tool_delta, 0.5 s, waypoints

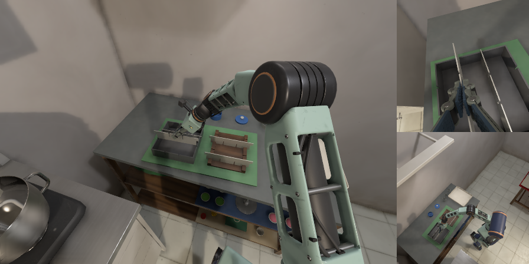R -109 568 533, -59 79 15, 24 -1 97, 1. Base. Head 33 46. Camera 684, 0 72 70, 100 0 0

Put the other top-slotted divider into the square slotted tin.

R479500527500500500499 B500500500 E499500
